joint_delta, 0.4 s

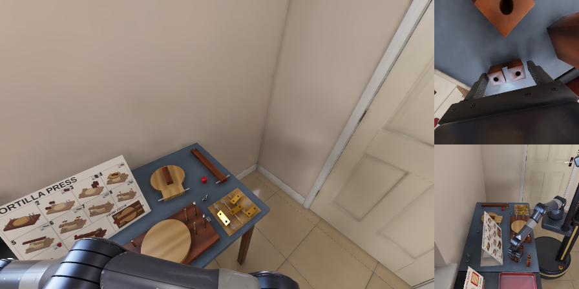R joints -70 76 35 0 69 -15, 278 612 827, -1 0 -100, -100 9 1, 88. Torso joints 527. Base. Camera 24 135 1566, 76 -20 -61, -25 -97 0

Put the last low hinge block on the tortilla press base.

R500500499500501500473 B500500500
